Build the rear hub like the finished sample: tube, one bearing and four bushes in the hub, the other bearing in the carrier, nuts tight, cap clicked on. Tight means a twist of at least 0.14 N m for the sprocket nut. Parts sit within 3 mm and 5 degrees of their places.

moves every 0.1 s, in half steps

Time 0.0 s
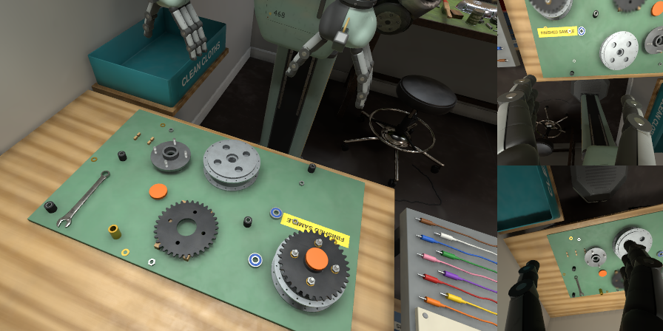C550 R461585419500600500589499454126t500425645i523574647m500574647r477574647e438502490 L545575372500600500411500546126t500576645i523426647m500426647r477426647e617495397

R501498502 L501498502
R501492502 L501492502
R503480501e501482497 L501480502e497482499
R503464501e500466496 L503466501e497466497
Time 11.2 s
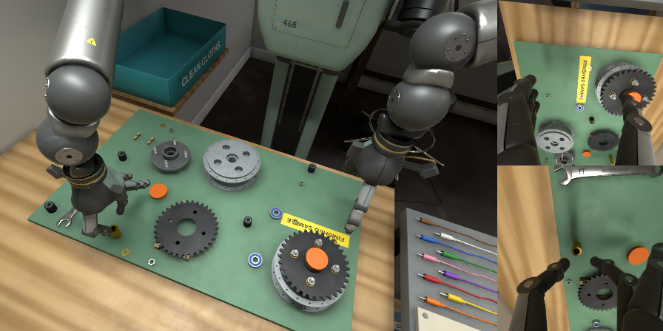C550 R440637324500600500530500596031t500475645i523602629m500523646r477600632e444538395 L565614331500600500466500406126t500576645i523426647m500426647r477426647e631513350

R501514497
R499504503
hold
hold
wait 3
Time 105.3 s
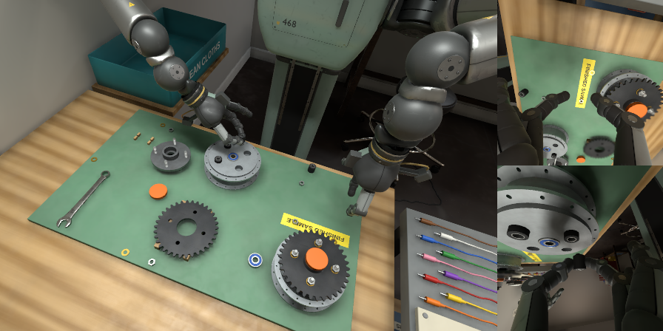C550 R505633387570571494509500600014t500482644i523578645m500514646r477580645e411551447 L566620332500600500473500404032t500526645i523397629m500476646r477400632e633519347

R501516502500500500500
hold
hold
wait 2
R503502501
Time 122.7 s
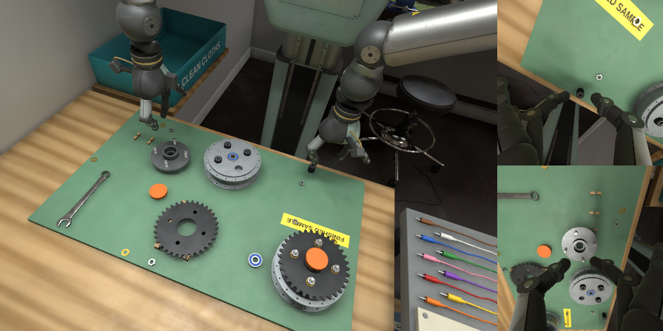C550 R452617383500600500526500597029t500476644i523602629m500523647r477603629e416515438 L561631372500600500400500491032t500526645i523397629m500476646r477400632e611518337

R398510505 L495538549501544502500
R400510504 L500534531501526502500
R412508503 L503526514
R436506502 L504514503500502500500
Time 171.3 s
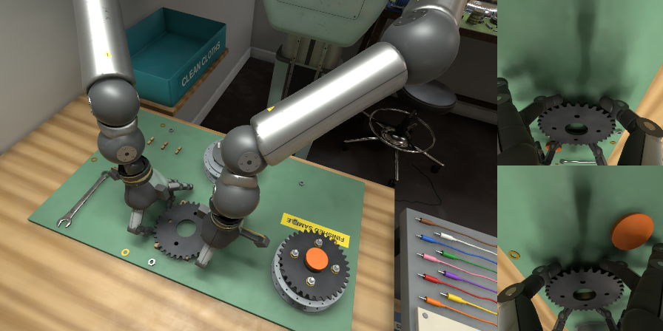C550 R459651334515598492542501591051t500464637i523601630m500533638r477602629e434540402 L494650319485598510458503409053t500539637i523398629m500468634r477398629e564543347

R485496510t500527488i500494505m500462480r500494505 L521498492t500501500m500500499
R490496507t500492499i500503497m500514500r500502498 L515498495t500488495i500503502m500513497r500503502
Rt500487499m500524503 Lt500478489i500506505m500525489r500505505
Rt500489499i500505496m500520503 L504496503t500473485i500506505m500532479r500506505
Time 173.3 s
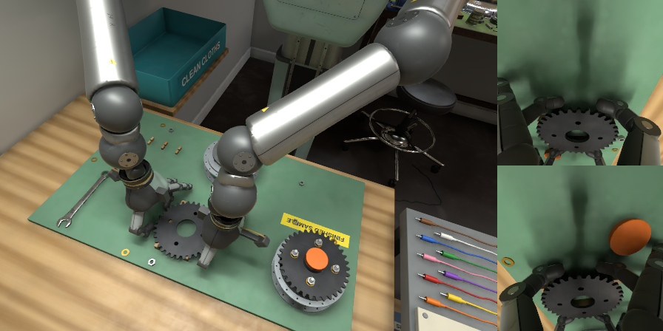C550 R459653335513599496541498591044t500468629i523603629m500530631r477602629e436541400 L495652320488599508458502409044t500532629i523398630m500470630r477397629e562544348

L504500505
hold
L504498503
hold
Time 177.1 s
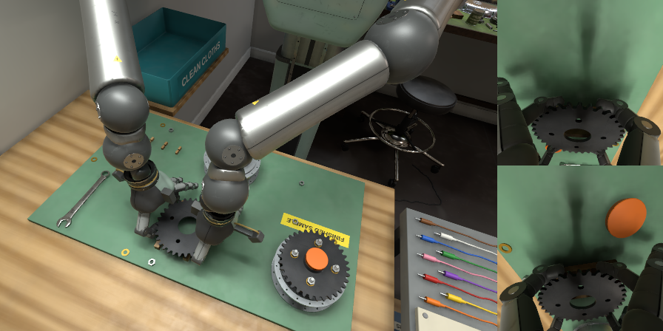C550 R463649333515599499541495591044t500469629i523603629m500530631r477602629e439540397 L492650321490599510459505409044t500532629i523398630m500470631r477397629e559545350

R504464500498498505500t500501500 L500468504499500507500
R506452499498500505500m500499499 L502456504
R505448502 L502450504
R504446503 L502448504
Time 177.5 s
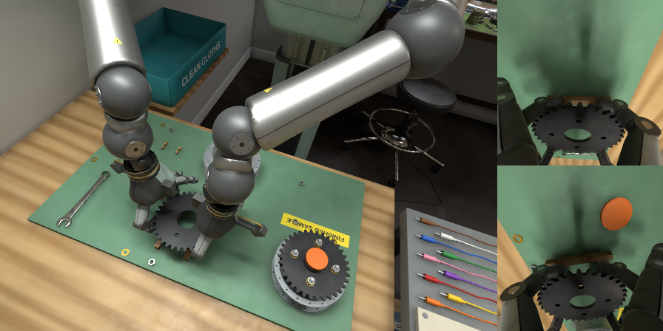C550 R463641333512599498541497591044t500469629i523603629m500530631r477602629e438535398 L492642321487599510459503409044t500532629i523398630m500470631r477397629e563539347

R504446505 L501448506m500501499
R508448512 L507448514t500499500
R513452523 L512452525
R523464538 L520464541
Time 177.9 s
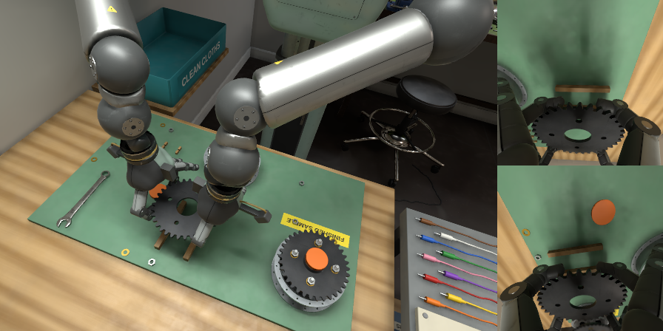C550 R464632336512599498541497591044t500469629i523603629m500530631r477602629e435529401 L493632324487599509458503409044t500532629i523398630m500470630r477397629e568532345

R528474553t500500501m500499499e482480522 L526476554m500501500
R530486561 L528486562
R530490561 L528492562
R532494562 L529494564502500499500
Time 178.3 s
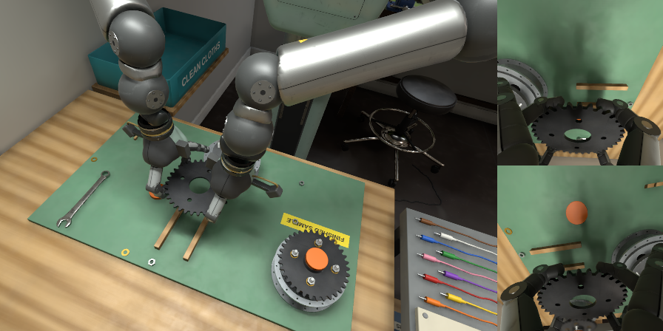C550 R470629347512599498541497591044t500468630i523603629m500530630r477602629e430526408 L498629336486599509458503409044t500532629i523398630m500470630r477397629e576529341

R532494560 L531494563
R531494558 L530494561t500499501
R532494562 L531494563e520494495
R532494562 L529494564
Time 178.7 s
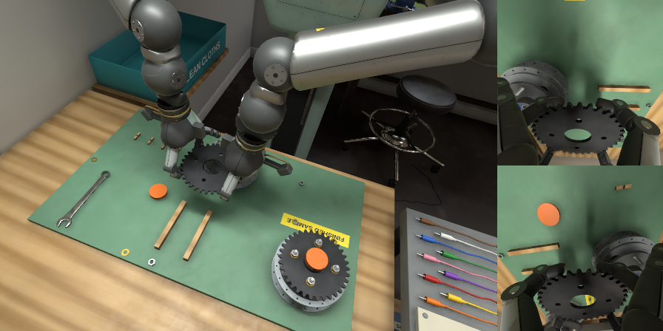C550 R476628360512599498541497591044t500468630i523603629m500530630r477602629e425526413 L504629349487599509458503409044t500532630i523398630m500470631r477397629e583529339

R530494561 L528494562
R530494561e493496512 L528496562
R530496561e495494509 L528496562
R530494561t500500499 L530494561
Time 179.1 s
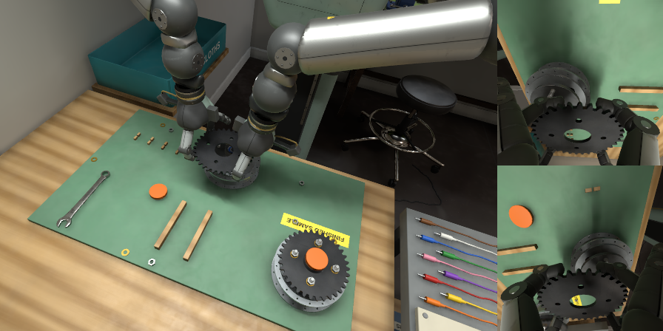C550 R482628373512599498541497591044t500468630i523603629m500530630r477602629e423526417 L510628362486599509458503409044t500532630i523398630m500470631r477397629e586528338

R529496559m500499500 L529496559m500501500
R525504546 L523504547
R517512530 L515510531
R509518514 L509514514m500500499
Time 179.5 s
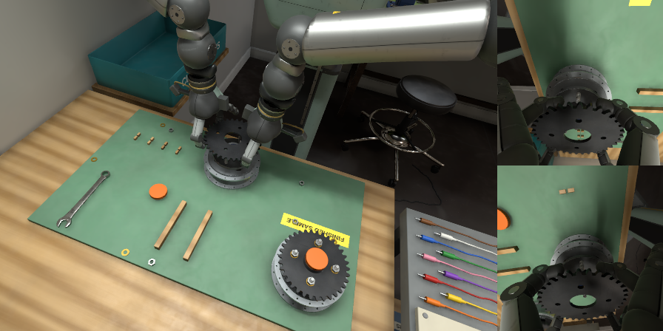C550 R487629383512599498541497591044t500468630i523603629m500530631r477602629e422528419 L515629371486599509458503409044t500532630i523398630m500470631r477397629e587530338

R504518505t500499500 L504516505
R503510501 L503512501
hold
L502496504m500501500
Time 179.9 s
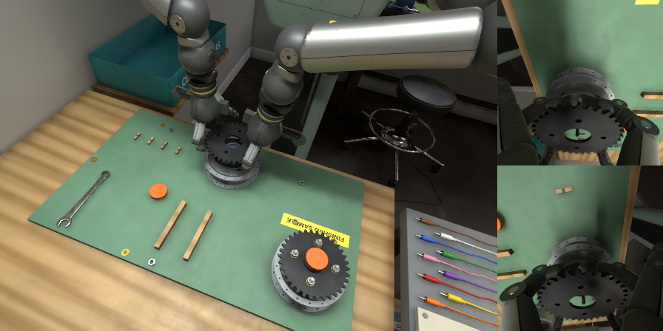C550 R487632383512599498541497591044t500468630i523603629m500530631r477602629e422530418 L515632372487599509458503409045t500532630i523398630m500469630r477397629e586532338

Lt500500499
hold
Rt500501500
hold
hold
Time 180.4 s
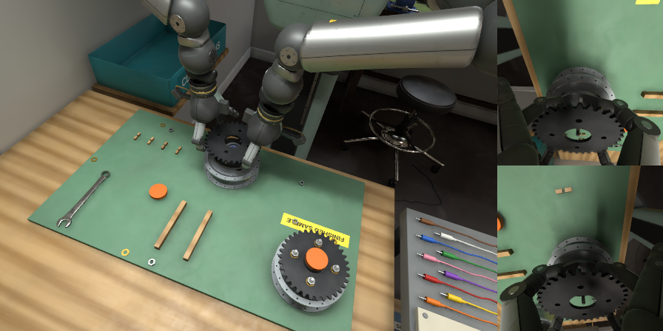C550 R487632383512599498541497591044t500468630i523603629m500530631r477602629e422530418 L515632372487599509458503409045t500532630i523398630m500470631r477397629e586532338

R504502500498502501500 L503502501
R504506500 L504506500497502499500
R505510502 L504508500t500499500
R504510500 L502508499
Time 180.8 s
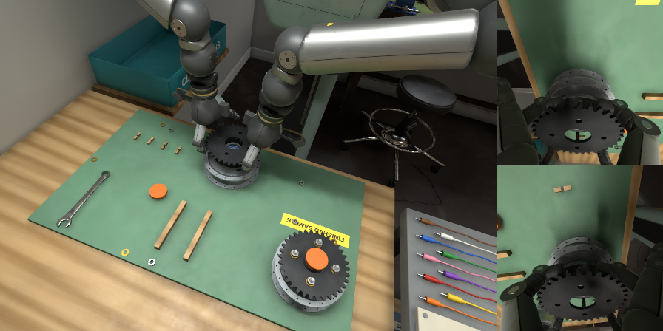C550 R487634383512599497542498591044t500468630i523603629m500530631r477602629e422531418 L515634371487599509458502409045t500532630i523398630m500470631r477397629e586532338

R504508500 L502508499
R503506501 L503508501m500501500
R503506501 L502508504
R504506503 L502508504
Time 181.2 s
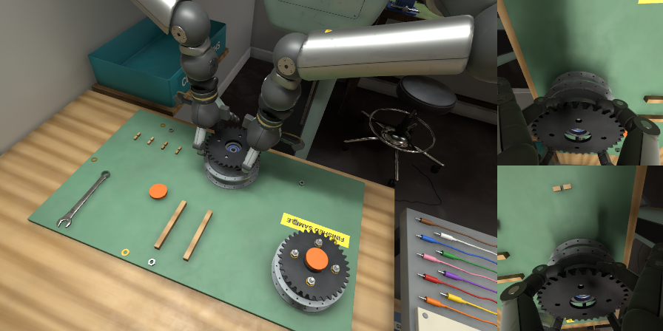C550 R487636383512599497542498591044t500468630i523603629m500530631r477602629e422532417 L515636371487599509458502409044t500532630i523398630m500470631r477397629e585534338

R504506503 L503506501m500501499
R503504501 L503504501
R502502499 L503502501
hold
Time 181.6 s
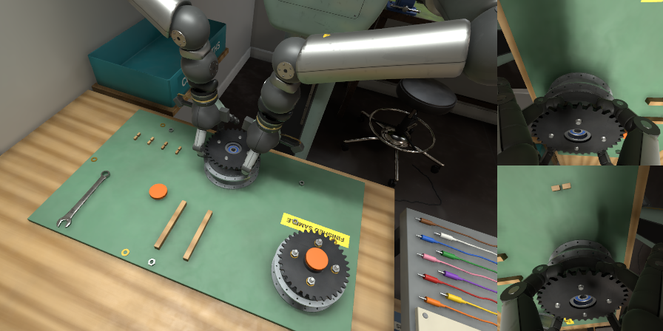C550 R487638383512599497542498591044t500468630i523603629m500530631r477602629e422533417 L515638371487599509458502409044t500532630i523398630m500470630r477397629e585535338

hold
hold
R503502501 L501502502
R503506501 L503506501m500501500
R499506503m500500499 L504508500
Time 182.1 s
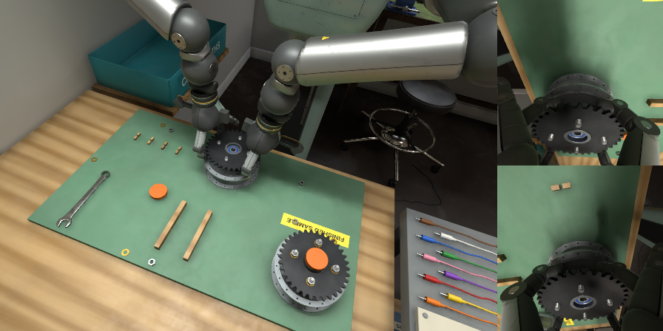C550 R487639383512599497542498591044t500468630i523603629m500530631r477602629e422534417 L515639371487599509458502409044t500532630i523398630m500470630r477397629e585536338

R497504504 L508504498
R494502505 L511502499
R492500506 L513500498
R490498507m500500501 L514500497
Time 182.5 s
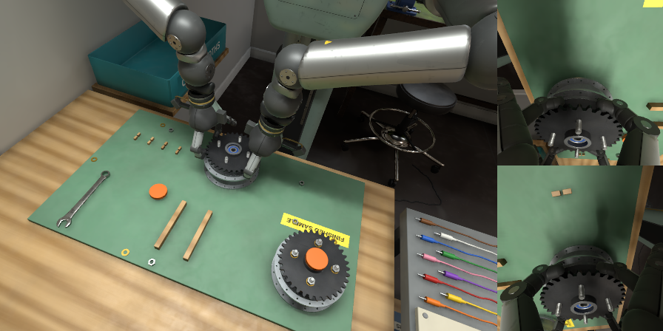C550 R485640384512599497542498591045t500468630i523603629m500530630r477602629e421535418 L517640371487599509458502410044t500532630i523398630m500470631r477397629e587537338

R490498507 L515498495
R490500507t500500499 L515498495
R490502507 L513500496m500499500
hold
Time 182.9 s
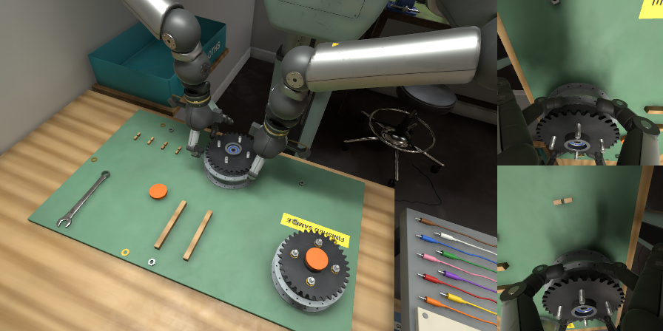C550 R483640385512599497542498591044t500468629i523603629m500530631r477602629e420535421 L520640369487599508458502409044t500532630i523398630m500471630r477397629e589537337

L504500500t500500499
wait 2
L504498503
hold
R501496502 L503496501e498492501
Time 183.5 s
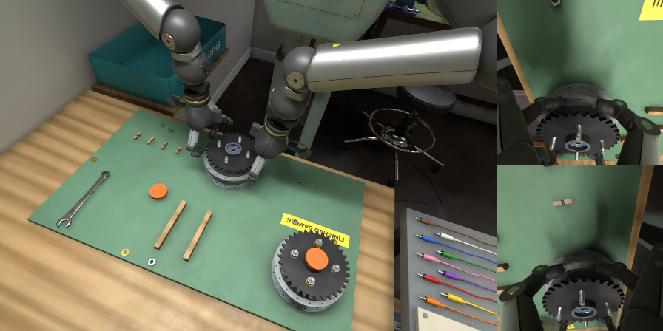C550 R483640385512599497542498591045t500468629i523603629m500530631r477602629e420535421 L520640369487599508458502409044t500531629i523398630m500470630r477397629e590537337

R501484502e497488504 L503484501
R498468501e498476505 L505470497
R478456500e488470526 L520458481501490497500
R452454497499500503500t500503500m500498500e483472542 L539458466500480496500t500497500m500502500
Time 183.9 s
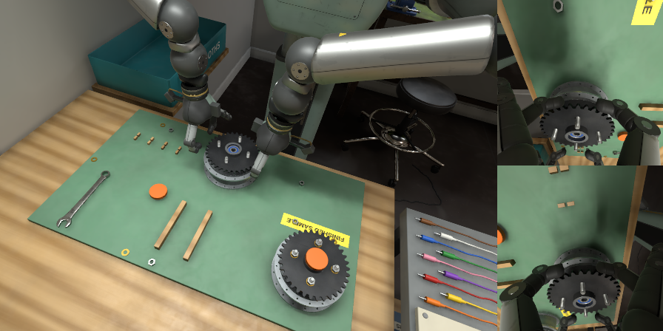C550 R481635385512599497542498591045t500468629i523603629m500530631r477602629e419531424 L522635368488599508460503408044t500531629i523398630m500470630r477397629e592532337

R427464491500500504500t500507500m500494500e480478550 L557468448499472494500t500494500m500505500
R411478490t500510500m500491500e482486553 L569482435501466493500t500490500m500508500
R403484492503500505500t500511500m500489500 L575490430500462491500t500489500m500510500
R402482490501500506500t500501499m500497498 L575490430500460491500t500500499m500502499r500501500
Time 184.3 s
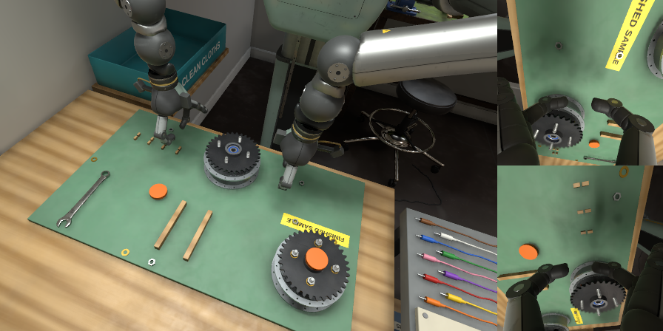C550 R462629383509600498542498591028t500476629i523603629m500522631r477602629e414527436 L535630354491599506484504401029t500524629i523398630m500477631r477397629e607528336

R400482491501500506500t500504497i500497502m500491495r500496503 L575490430498460492500t500496498i500502501m500509496r500504504
R403482492501500506500t500498500i500500499m500497500r500501500 L575490430498462492500t500502500i500499499m500502500r500499500
R401482493501500506500t500502500i500501499 L577490429498462492500t500498500m500503501
R404482489501502506500t500503501 L573494431497462493500t500497500i500497497m500501502e549492509
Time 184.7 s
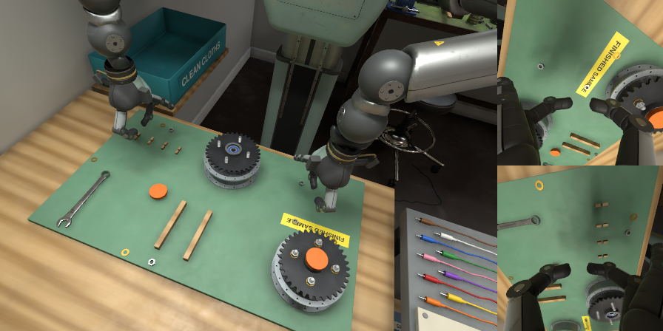C550 R440625381506600498542499591022t500478629i523602630m500517630r477602629e411527445 L551628339495600503514504401023t500523629i523400631m500482630r477398630e622527337

R404482489501502506500t500504498i500500501m500495498r500499501 L567506436497466493500t500498499i500498498m500503499r500500499e537494508
R402482490501500506500t500509496i500494505m500485493r500494505e502486504 L561520442497470493500t500492496i500501501m500513494r500505504
R407482492501500506500t500502500i500499500m500501500r500501500e503488496 L545538460496478495500t500498501i500497497m500500501r500499500
R415482490501500506500i500502498m500505503 L528552475496486497500t500497499i500498498m500504499r500500501
